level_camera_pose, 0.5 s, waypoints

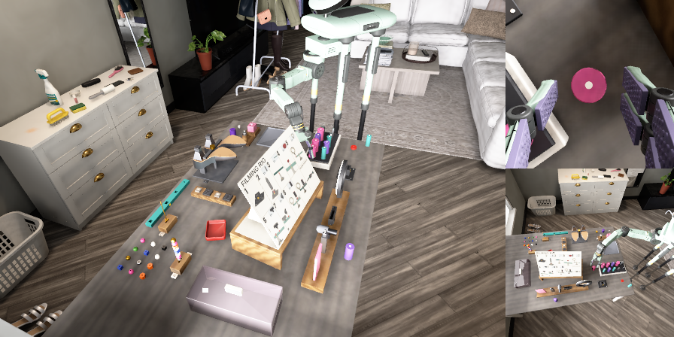R 207 963 1284, 24 89 -39, -85 0 -53, 59. Base. Camera 1063, -4 62 78, 100 6 0
R552741571524589461415500447059 B500500500

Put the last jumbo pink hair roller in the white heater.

R554755568524589461415499447054
